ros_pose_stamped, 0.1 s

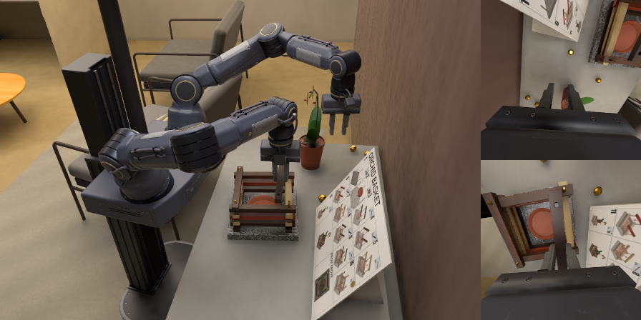R 456 -28 189, 0 0 -100, 98 18 0, 19. L 590 175 248, -1 -1 -100, -96 -27 1, 27. Base. Camera 686 -924 937, -30 75 -59, 94 33 -6
right_pose: {position: {x: 0.4560, y: -0.0277, z: 0.1890}, orientation: {x: 0.642, y: 0.767, z: -0.001, w: 0.001}}
right_gripper: {position: 0.0189}
left_pose: {position: {x: 0.5896, y: 0.1754, z: 0.2478}, orientation: {x: 0.798, y: -0.602, z: -0.002, w: 0.005}}
left_gripper: {position: 0.0269}
base: {forward: 0.0000, left: 0.0000, turn_left: 0.000}

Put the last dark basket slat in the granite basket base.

right_pose: {position: {x: 0.4529, y: -0.0027, z: 0.1746}, orientation: {x: 0.615, y: 0.789, z: -0.001, w: 0.001}}
right_gripper: {position: 0.0003}
left_pose: {position: {x: 0.6050, y: 0.2353, z: 0.2291}, orientation: {x: 0.801, y: -0.599, z: -0.002, w: 0.001}}
